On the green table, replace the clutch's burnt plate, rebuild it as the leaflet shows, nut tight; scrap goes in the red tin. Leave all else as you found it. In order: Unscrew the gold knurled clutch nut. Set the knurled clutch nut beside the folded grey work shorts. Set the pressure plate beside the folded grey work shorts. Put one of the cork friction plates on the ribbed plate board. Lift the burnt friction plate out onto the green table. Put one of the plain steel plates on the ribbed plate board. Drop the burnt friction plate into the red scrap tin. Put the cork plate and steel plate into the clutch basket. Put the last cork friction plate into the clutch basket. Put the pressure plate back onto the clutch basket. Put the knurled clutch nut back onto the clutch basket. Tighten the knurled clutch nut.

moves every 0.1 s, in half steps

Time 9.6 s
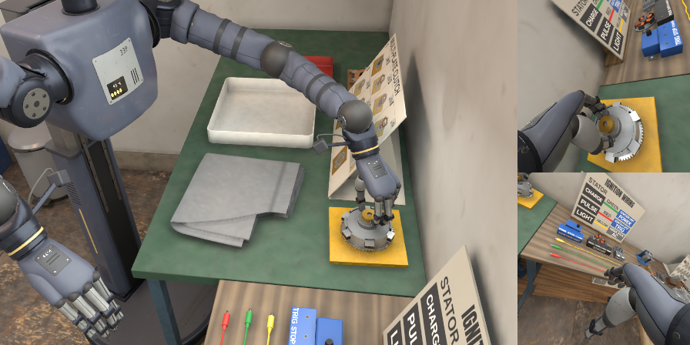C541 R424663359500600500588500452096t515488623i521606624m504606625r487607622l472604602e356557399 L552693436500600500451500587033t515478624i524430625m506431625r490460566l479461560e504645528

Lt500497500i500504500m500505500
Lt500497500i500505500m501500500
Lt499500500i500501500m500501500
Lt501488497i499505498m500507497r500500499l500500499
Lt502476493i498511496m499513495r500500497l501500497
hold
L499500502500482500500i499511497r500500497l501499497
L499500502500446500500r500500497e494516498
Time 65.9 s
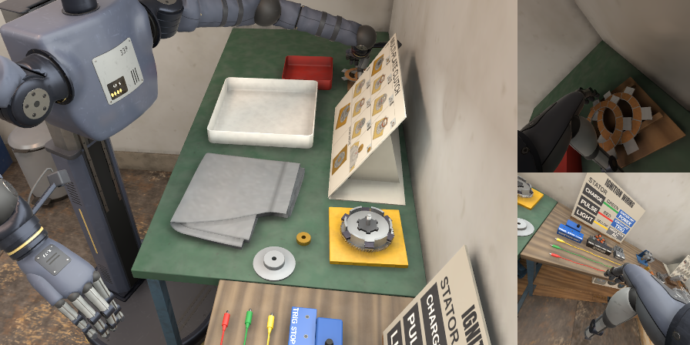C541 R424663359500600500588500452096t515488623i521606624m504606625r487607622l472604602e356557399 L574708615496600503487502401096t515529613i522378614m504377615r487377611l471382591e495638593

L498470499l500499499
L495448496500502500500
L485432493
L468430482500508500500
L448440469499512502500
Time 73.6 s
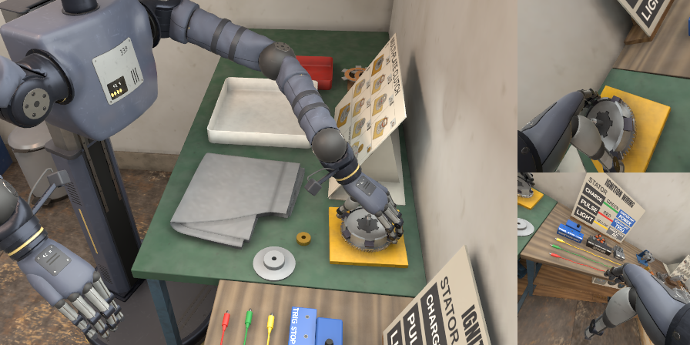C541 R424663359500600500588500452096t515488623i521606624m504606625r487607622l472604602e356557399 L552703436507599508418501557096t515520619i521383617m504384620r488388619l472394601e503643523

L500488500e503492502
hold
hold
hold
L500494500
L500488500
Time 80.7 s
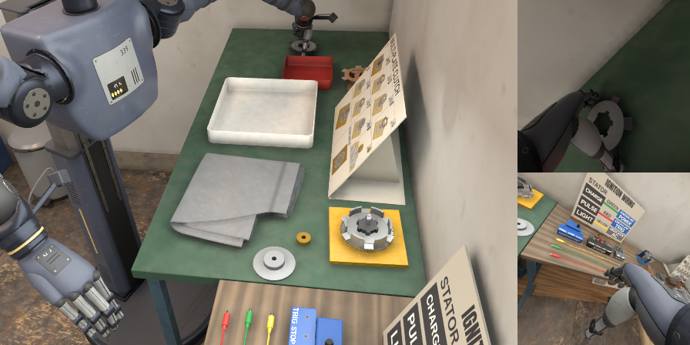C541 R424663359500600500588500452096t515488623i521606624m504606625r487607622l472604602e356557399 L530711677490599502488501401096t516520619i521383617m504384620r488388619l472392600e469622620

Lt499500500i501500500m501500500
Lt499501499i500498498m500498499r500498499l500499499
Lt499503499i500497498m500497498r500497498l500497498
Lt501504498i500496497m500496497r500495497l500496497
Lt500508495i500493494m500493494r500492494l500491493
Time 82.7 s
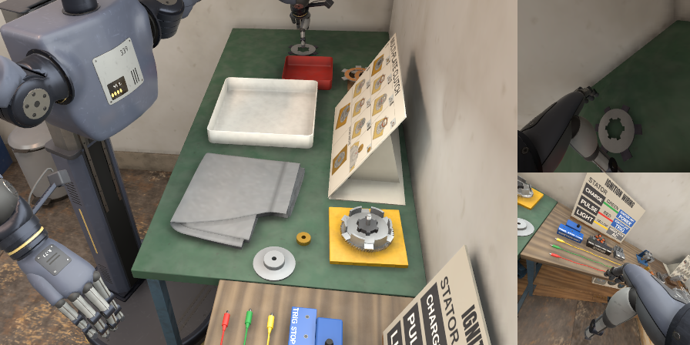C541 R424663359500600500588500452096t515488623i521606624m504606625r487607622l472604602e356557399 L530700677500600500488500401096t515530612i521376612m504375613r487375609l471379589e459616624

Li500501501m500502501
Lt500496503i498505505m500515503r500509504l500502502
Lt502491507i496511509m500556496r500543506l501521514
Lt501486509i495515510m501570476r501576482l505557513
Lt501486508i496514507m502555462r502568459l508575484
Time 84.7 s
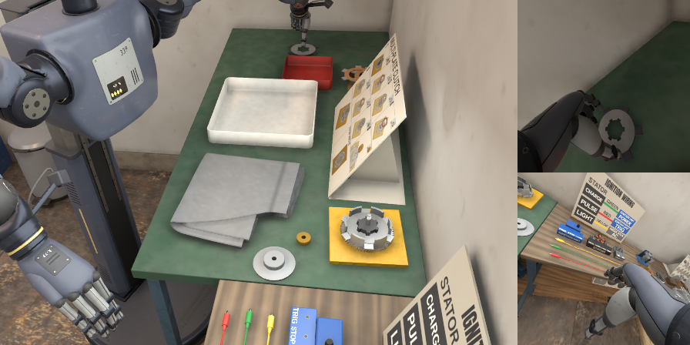C541 R424663359500600500588500452096t515488623i521606624m504606625r487607622l472604602e356557399 L530701677500600500485500401052t516502625i515412622m506456574r490459567l478462560e459616625

L505498509500514500500t500490493i501510485
L507498511500516500500t500488486i500503493
L506500512500518500500t500489484i500502495
L507500513500522500500t499496491
L506500515500524500500t499500499i500501500
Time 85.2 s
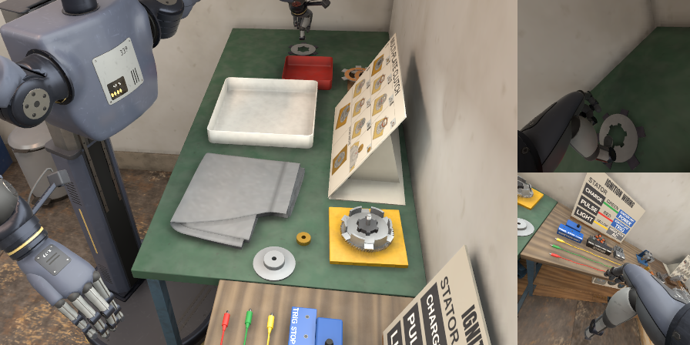C541 R424663359500600500588500452096t515488623i521606624m504606625r487607622l472604602e356557399 L532701680500600500469500405031t516485609i516422608m506456574r490459567l478462560e459616625

L509500515500524500500t500497500i501503499m500500499r500500498l501499499
L509500515501522498500t501498498i500501500m500500501r500500499
L507498513501522498500t500497499i500502499m501500500
L506500512500520500500t501500498i500499500m500500501
L504500511500516500500t500500499
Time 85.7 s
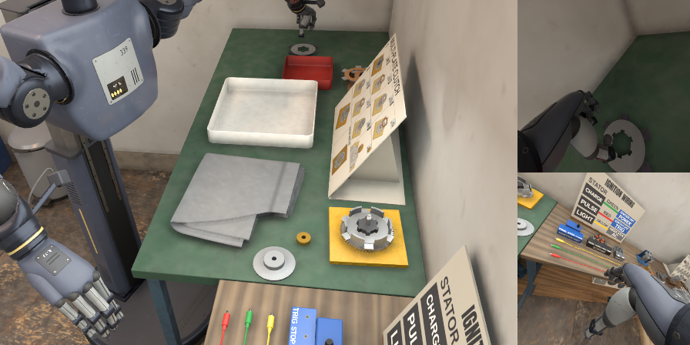C541 R424663359500600500588500452096t515488623i521606624m504606625r487607622l472604602e356557399 L534701684500600500450500413028t516483608i516424608m506456574r490459566l479461559e460617624

L504504508500514500500
L505506507500510500500
L503510505500508500500
L502516504500506500500
L502518501
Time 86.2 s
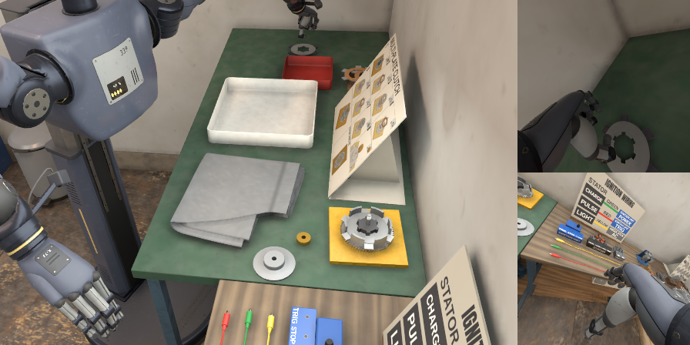C541 R424663359500600500588500452096t515488623i521606624m504606625r487607622l472604602e356557399 L535703686500600500442500418028t516483607i516423608m506457575r490459566l479461559e462620623

L502516501
L499510502
L499506502
L498512499
L500522500
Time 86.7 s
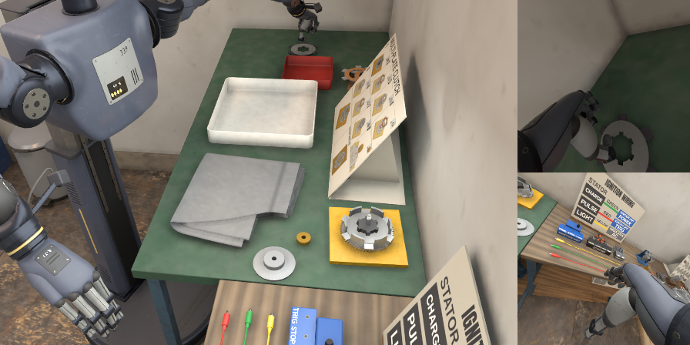C541 R424663359500600500588500452096t515488623i521606624m504606625r487607622l472604602e356557399 L535706686500600500442500418028t516483607i516423608m506457575r490459566l479461559e465621622

L500530500
L503532500
L500528500
L500522500
hold
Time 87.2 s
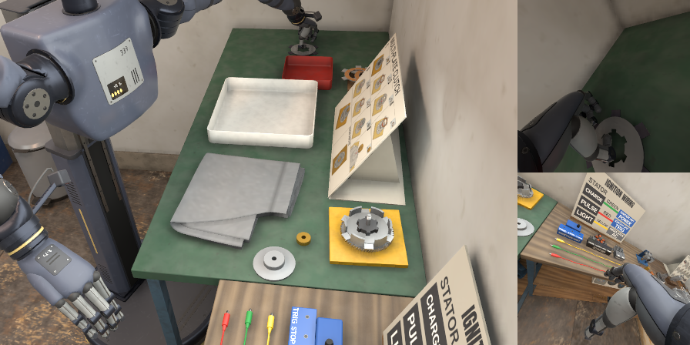C541 R424663359500600500588500452096t515488623i521606624m504606625r487607622l472604602e356557399 L535714686500600500442500418028t516483607i516423608m506457575r490459566l479461559e470625619

L499504502
hold
Lt501494500i500505500
hold
Li501505500
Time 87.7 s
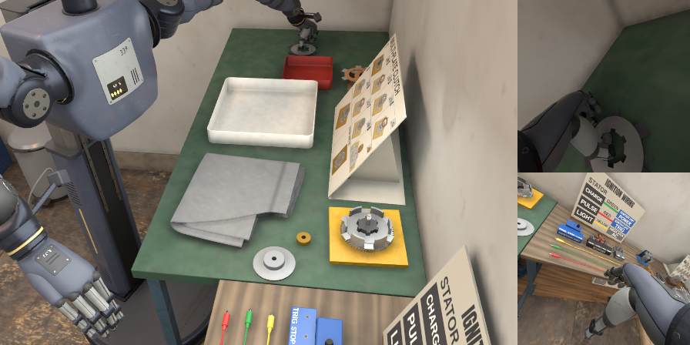C541 R424663359500600500588500452096t515488623i521606624m504606625r487607622l472604602e356557399 L535714686500600500442500418022t516479607i516427608m506457575r490459566l479461559e471626619

Lt500503500i501505500
Li501505500
Li500505500
Li500505500
Li501505500
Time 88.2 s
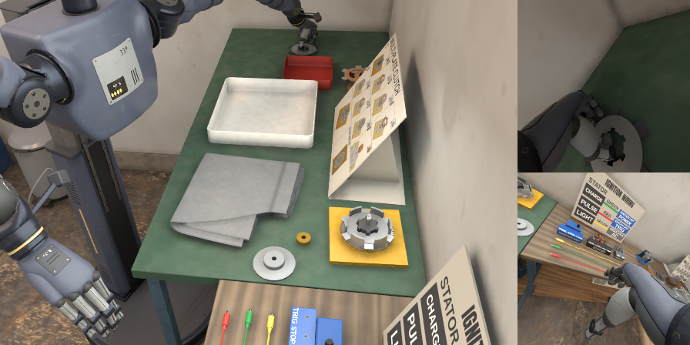C541 R424663359500600500588500452096t515488623i521606624m504606625r487607622l472604602e356557399 L535714686500600500442500418022t516482607i517434608m506457575r490459566l479461559e471626619

Li501505500
Li501505500
Li500505500
Li500505500
Lt500498499i500501499
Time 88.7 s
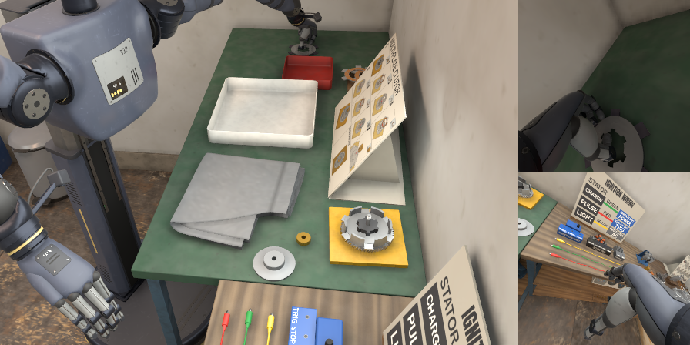C541 R424663359500600500588500452096t515488623i521606624m504606625r487607622l472604602e356557399 L535714686500600500442500418018t516482607i518441608m506457575r490459566l479461559e471626619

Lt500495499i500502498m500500498r500500499l500500499
Lt500492498i501504497m500500497r500500497l500500497
Li501505498m500500497
L500496500t500498499i500503499m500500497r500500497l501500498
L500490500i501505498m500500497r500500497l501499498
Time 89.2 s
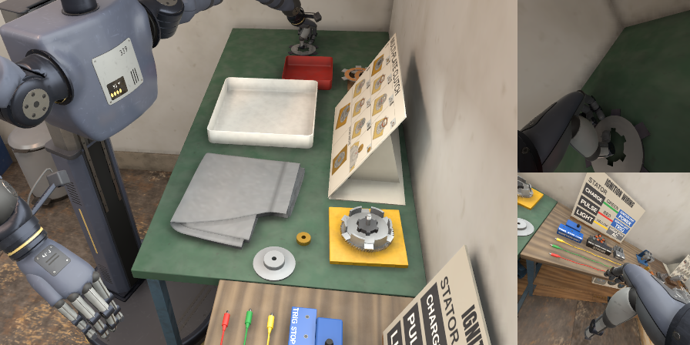C541 R424663359500600500588500452096t515488623i521606624m504606625r487607622l472604602e356557399 L535714686500600500442500418013t517477607i518441608m506456571r490459563l479461556e470626619

L500484500t500498499i501506497m500500497l500499498
L499480502t500499499i501505498m500500497r500500497l500500498
L500472500i500503499m500500497r500499497l500499498
L500462497i501503498m500500497
L498456499t500497498i501504498m500499498l500499498
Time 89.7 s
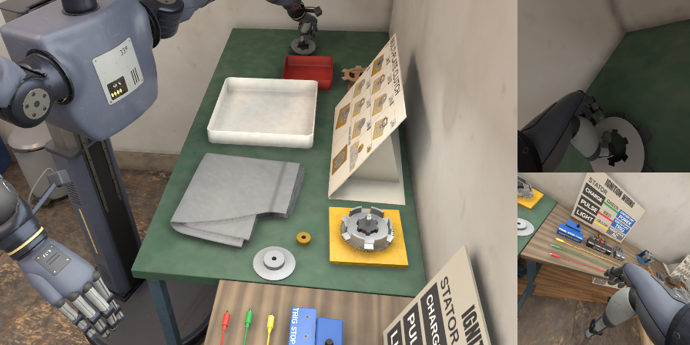C541 R424663359500600500588500452096t515488623i521606624m504606625r487607622l472604602e356557399 L535708686500600500442500418013t517477607i519442607m506456566r490459558l478459553e466622622

L497460500t501495498i501505498m500499498r500499498
L500472500t500495499i500504499m500499498
Lt500498501i499500502m500501510r500501509l501502508
Lt501496501i500502502r500502509
Lt501496501i500502502m500500508
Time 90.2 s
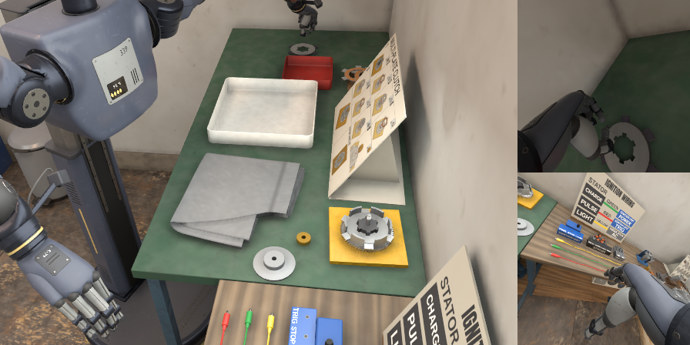C541 R424663359500600500588500452096t515488623i521606624m504606625r487607622l472604602e356557399 L535702686500600500442500418005t517472606i519447607m506457572r490460564l479461558e462619624

Lt500495500
Lt500495500
Lt500497500i499494500
L500502500500502500500t500507500i498484500
L500504500500504500500t498516501i497478500
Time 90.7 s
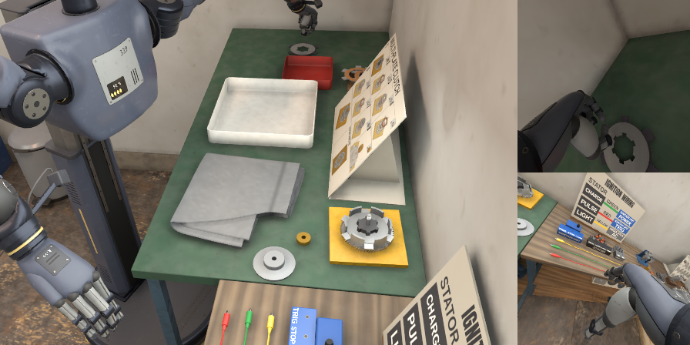C541 R424663359500600500588500452096t515488623i521606624m504606625r487607622l472604602e356557399 L535702686500600500442500419003t518467606i518441608m506456574r490460566l479461560e462619623

L501506498500506500500i498481499
L501508498500510500500t498510501
L501510498500510500500t499504500
L502510501500510500500i500499500
L500508500500508500500
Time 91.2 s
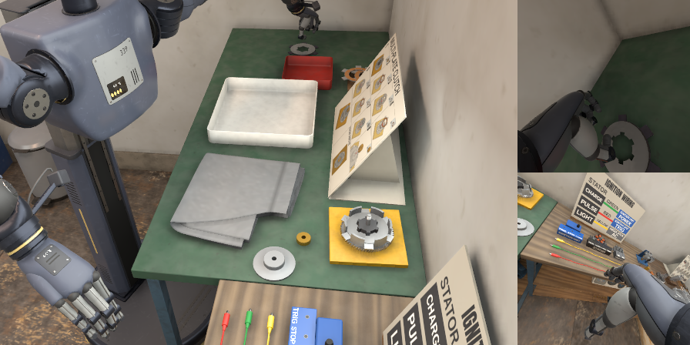C541 R424663359500600500588500452096t515488623i521606624m504606625r487607622l472604602e356557399 L535704686500600500436500424028t515483607i516423607m506456574r490460566l479461560e463621623

L501506498500506500500t501501499
L500504500500504500500
hold
L500510500
L500522500
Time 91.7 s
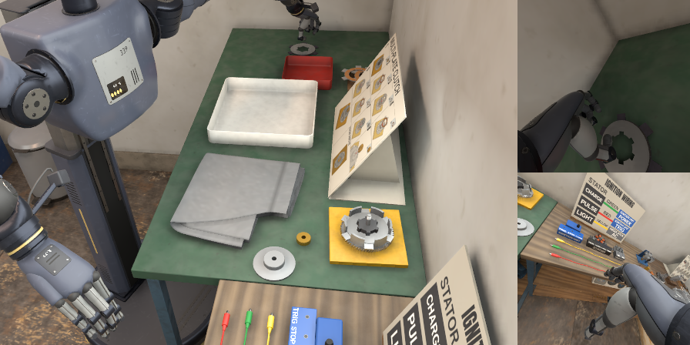C541 R424663359500600500588500452096t515488623i521606624m504606625r487607622l472604602e356557399 L535706686500600500433500426029t516483607i516423607m506456574r490460566l479461560e464622622

L500530500
L500532500
L500530500
L502522501
L500512500
